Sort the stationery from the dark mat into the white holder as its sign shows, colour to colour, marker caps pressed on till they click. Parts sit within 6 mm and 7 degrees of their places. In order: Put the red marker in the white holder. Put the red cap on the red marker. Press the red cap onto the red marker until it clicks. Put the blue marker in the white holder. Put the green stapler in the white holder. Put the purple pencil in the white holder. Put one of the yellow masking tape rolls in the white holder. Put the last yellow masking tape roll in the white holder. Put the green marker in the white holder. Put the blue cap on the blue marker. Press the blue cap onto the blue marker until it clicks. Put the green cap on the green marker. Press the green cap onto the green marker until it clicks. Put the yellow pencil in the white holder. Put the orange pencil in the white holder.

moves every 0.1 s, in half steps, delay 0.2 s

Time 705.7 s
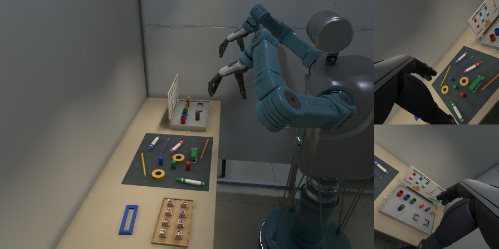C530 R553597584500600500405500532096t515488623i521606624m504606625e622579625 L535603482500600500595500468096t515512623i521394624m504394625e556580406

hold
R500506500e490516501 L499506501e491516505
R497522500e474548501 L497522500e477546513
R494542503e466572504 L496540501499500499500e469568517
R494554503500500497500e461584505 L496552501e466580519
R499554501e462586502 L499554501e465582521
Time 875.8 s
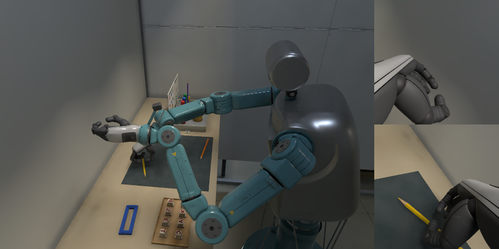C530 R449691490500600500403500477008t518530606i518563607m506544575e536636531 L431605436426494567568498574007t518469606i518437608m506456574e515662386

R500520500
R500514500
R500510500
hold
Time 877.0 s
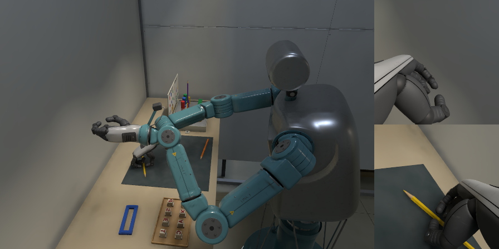C530 R448695491499600500403500477004t518534606i518561608m506544575e536639529 L431605436426494567568498574007t518469606i518437608m506456574e515662386

Ri501495500
R503504500t500502500i501495500
Rt500502500i500495500
Rt500502500i500495500
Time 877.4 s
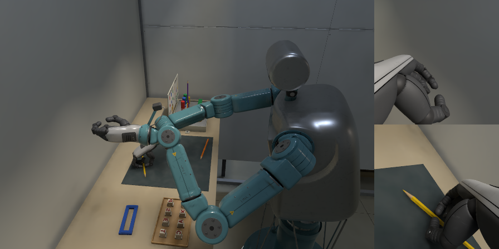C530 R448695491500600500403500477000t518536606i519556608m506544575e536639529 L431605436426494567568499574007t518469606i518437608m506456574e515662386

Rt500498500i500499500
Rt500501498i500498498m500500498
Ri501497498m500500497
Rt501504498m500500497
Rm500500497
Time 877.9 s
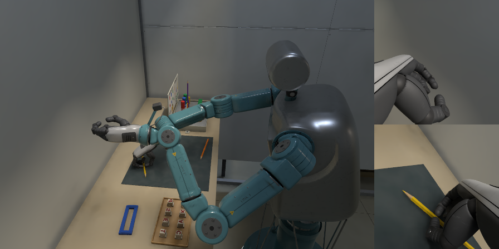C530 R448696491500600500403500477000t517537605i519554607m506544572e536639529 L431605436426494567568498574007t518469606i518437608m506456574e515662386

Rt500503499m500500497
Rm500500497
Rt500502499m500500497
Rm500500497
R500500500
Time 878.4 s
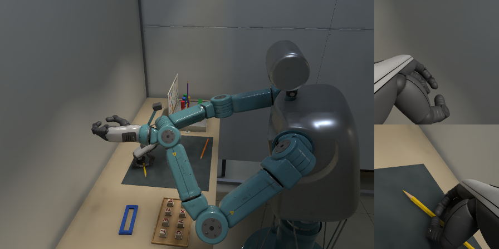C530 R449696491500600500403500477000t518537605i519554607m506544568e536639529 L431605436426494567568499574007t518469606i518437608m506456574e515662386

R500492500m500500497
R501482501
R503472503497500500500
R507464507493500498500
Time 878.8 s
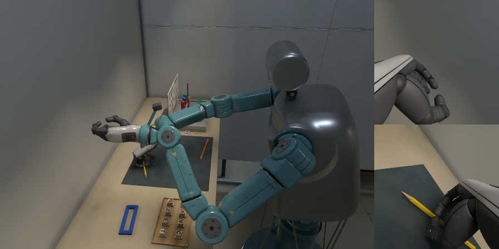C530 R449694491500600500403500477000t518537605i519554607m506544565e536638530 L431605436426494567568498574007t518469606i518437608m506456574e515662386

R516458515487500498500
R528450526480500496500
R540440539475500493500e522486593
R550432549471500491500
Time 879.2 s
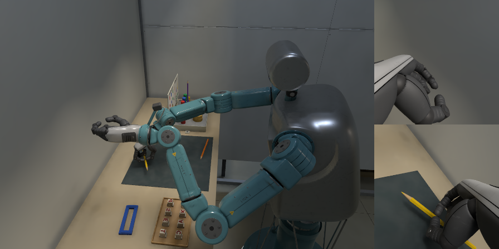C530 R452685493501600492403500477000t518537605i519554607m506544564e537636541 L431605436426494567568499574007t518469606i518437608m506456574e515662386

R555428558468500491500
R559428563466500493500
R560428567465500491500
R560432570465502491500
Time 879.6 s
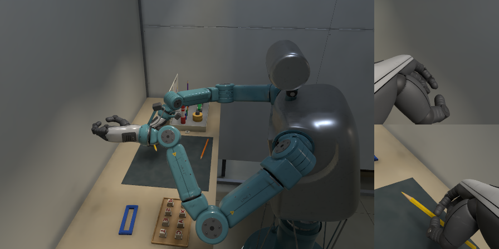C530 R463670504506595470403500478000t518537605i519554607m506544564e545635562 L431605436426494567568499574007t518469606i518437608m506456574e515662386

R557436572464506492500
R556440574465512494500e567500572
R556444574468518494500
R553448574468522494500
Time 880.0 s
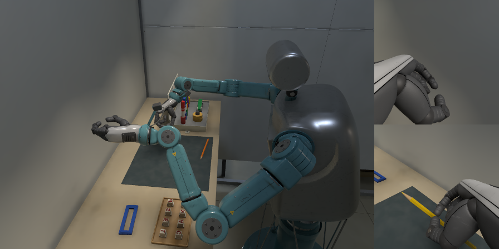C530 R477654520508583445401499484000t518537605i519554607m506544564e558635579 L431605436426494567568499574007t518469606i518437608m506456574e515662386

R551452575468522497500
R550454576469522498500
R548458578469524498500
R547460579469524501500
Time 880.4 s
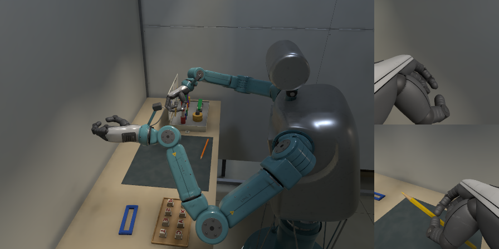C530 R486645534500570429400499499000t518537605i519554607m506544564e575636591 L431605436426494567568499574007t518469606i518437608m506456574e515662386

R547464582469524504500e590494532
R547466585469524504500e591490526
R544468587470522505500e587490519
R539474588468522507500e581486513
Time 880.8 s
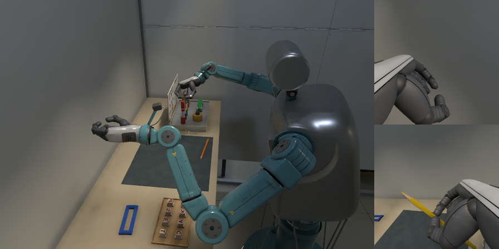C530 R495636551485552416402500518000t518537605i519554607m506544564e595635598 L431605436426494567568499574007t518469606i518437608m506456574e515662386

R536478591470524508500e579486507
R535480592471524510500e572486502
R532486592472524511500e562484500
R526492595471524513500
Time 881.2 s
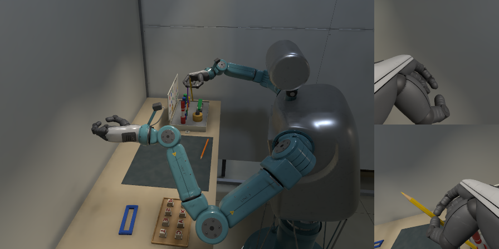C530 R502630570467531411406500534000t518537605i519554607m506544564e611633600 L431605436426494567568499574007t518469606i518437608m506456574e515662386

R522496596471524513500
R519500596472524514500e529518493
R516506596472524517500t501502500i500497498m500501500e515550489
R510514598475524517500e498572486
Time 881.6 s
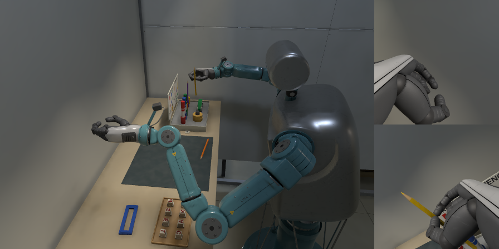C530 R506628590450510414414500550000t518537605i519554607m506544564e620632599 L431605436426494567568499574007t518469606i518437608m506456574e515662386

R505518601481524515500e484578482
R499524600488526511500e470574481
R492530602494528505500e458562484
R482536600497528500500e446548484
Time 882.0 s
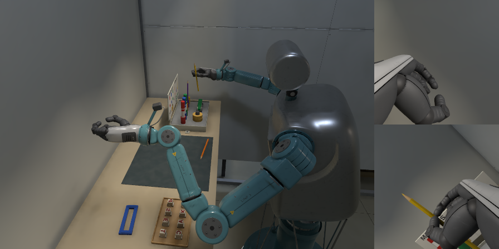C530 R507631612435492424424499565000t518537606i519554607m506545564e618647596 L431605436426494567568498574007t518469606i518437608m506456574e515662386

R474544594499528499500
R466548582500526500500
R458552564500524500500
R462540542500520500500
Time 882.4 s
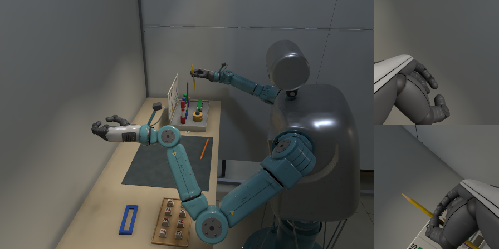C530 R501640632422491438438500579000t518537606i519554607m506545564e605655593 L431605436426494567568499574007t518469606i518437608m506456574e515662386

R479520519
hold
hold
hold
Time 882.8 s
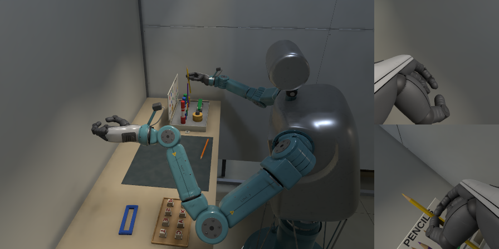C530 R496645638417490445445500584000t518537606i519554607m506545564e598656591 L431605436426494567568498574007t518469606i518437608m506456574e515662386

R496490496501500501500
R493482493498500504500
R495486494498500504500
R499494499
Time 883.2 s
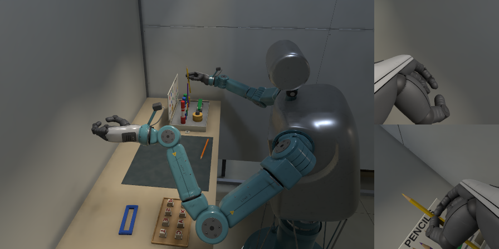C530 R495643637417489445445499584000t518537606i519554607m506545564e598656591 L431605436426494567568499574007t518469606i518437608m506456574e515662386

hold
hold
hold
R501514504501500507500
R503528506501500513500
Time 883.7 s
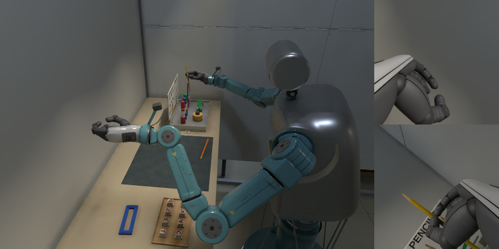C530 R495642637417489446445499584000t518537606i519554607m506545564e598656591 L431605436426494567568499574007t518469606i518437608m506456574e515662386

R501536504499500511500
R501530501500500508500
R500524500
R500518500
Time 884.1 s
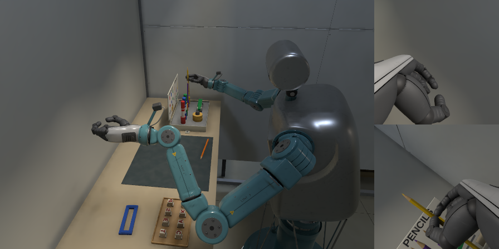C530 R496648638418482446446495584000t518537606i519554607m506545564e593660588 L431605436426494567568498574007t518469606i518437608m506456574e515662386

hold
hold
hold
R501502501
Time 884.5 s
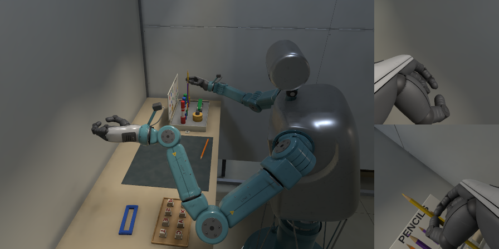C530 R496650638418482446446494584000t518537606i519554607m506545564e592661587 L431605436426494567568499574007t518469606i518437608m506456574e515662386

R501504501
R501504501
R500504500
R500504500
R500506500
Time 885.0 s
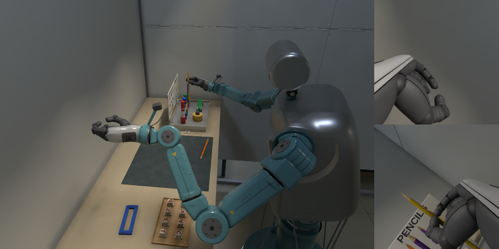C530 R496651638418482446446495584000t518537606i519554607m506545564e592661587 L431605436426494567568499574007t518469606i518437608m506456574e515662386

R499512499
R499522499
R500534500
R501542501
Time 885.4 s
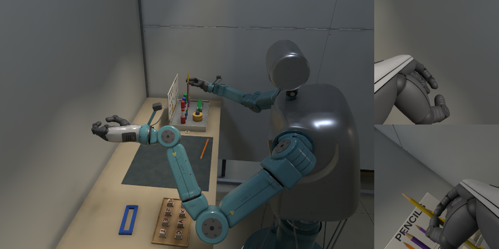C530 R496654638418482446446495584000t518537606i519554607m506545564e591661587 L431605436426494567568498574007t518469606i518437608m506456574e515662386

R500540500
R499536499t499502499i501496498
R500520500
R500508500
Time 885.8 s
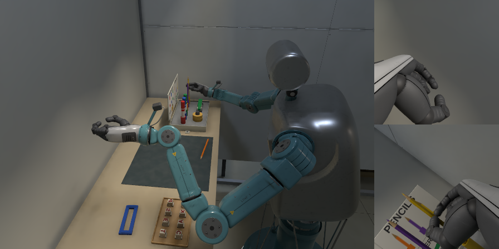C530 R496662638418482446446494584000t518537606i519554607m506545564e586661585 L431605436426494567568498574007t518469606i518437608m506456574e515662386

hold
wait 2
Rt500501499i500498499
R501500501t500501500i500499500
Rt500499500i500501500
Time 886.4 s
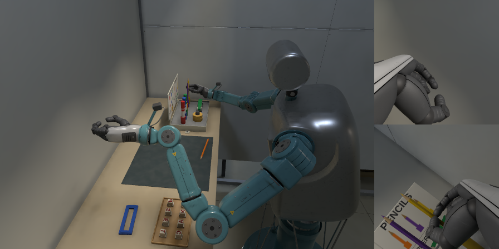C530 R496663638418482446446495584000t518536606i519554607m506545564e586660585 L431605436426494567568498574007t518469606i518437608m506456574e515662386

R501500501t500498500i500502500
Rt500497500i500503500
Rt500495500i499506500m500500502
Ri499507500m500499505
Rt500498500m500500506
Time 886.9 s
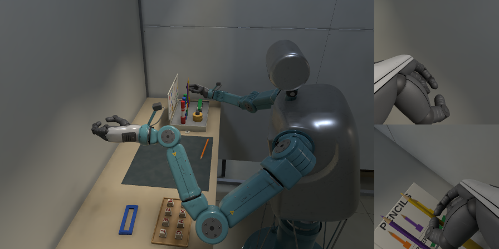C530 R496663638418482446446495584004t518533606i519559607m506545566e586660585 L431605436426494567568499574007t518469606i518437608m506456574e515662386

Rm500500506
Rm500500505
hold
R501500501
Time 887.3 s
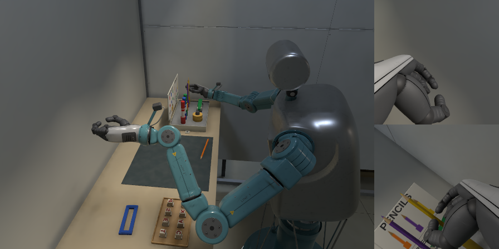C530 R496663638418482446446495584007t518532606i518563608m506544572e586660585 L431605436426494567568499574007t518469606i518437608m506456574e515662386

R506500503
R512498508
R522494510501498499500
R532490509505496493500
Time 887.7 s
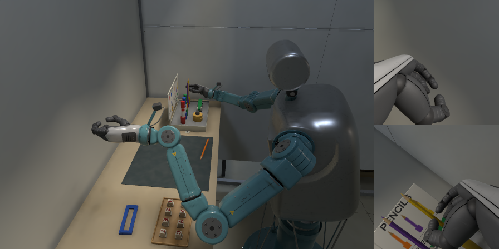C530 R497663639418482446446495584007t518532606i518563608m506544574e586660586 L431605436426494567568498574007t518469606i518437608m506456574e515662386

R534490493509494486500
R527494467515492478500e587516510
R522496440521488470500
R517498415526482463500
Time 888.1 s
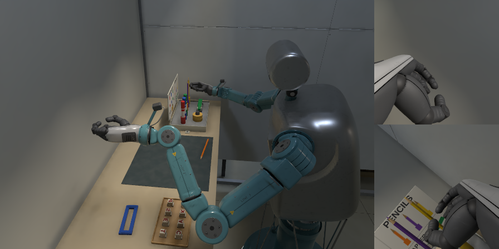C530 R504662638419494442442494581007t518532606i518563608m506544574e598662588 L431605436426494567568499574007t518469606i518437608m506456574e515662386

R515500400532478458500
R511502390538478455500
R509504384542476457500e563392537
R506506381543474458500
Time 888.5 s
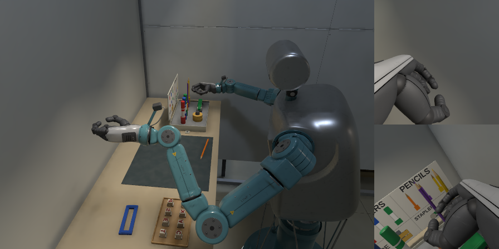C530 R508663618431531435430496572007t518532606i518563608m506544574e619653593 L431605436426494567568499574007t518469606i518437608m506456574e515662386

R506508381545474460500
R506510384547476463500
R507510386547476466500
R505512386548476467500
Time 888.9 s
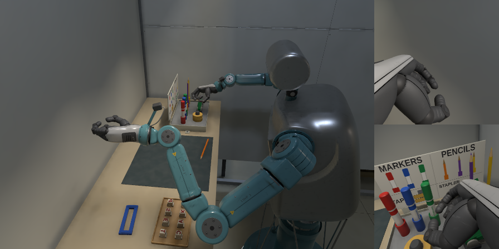C530 R510667593457568441417496556007t518532606i518563608m506544574e623631599 L431605436426494567567498574007t518469606i518437608m506456574e515662386

R503514384553478469500
R500514384555478472500
R502514385555476475500
R502516388554476476500
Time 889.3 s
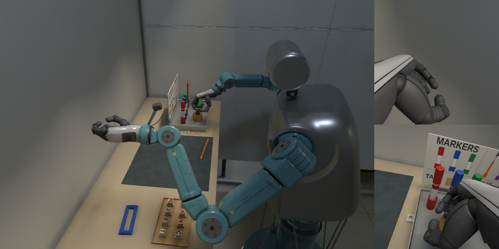C530 R513671569483593467409497541007t518532606i518563608m506544574e612641598 L431605436426494567567498574007t518469606i518437608m506456574e515662386

R503518390545482481500
R506522390532488488500
R509526387517492492500
R508530380
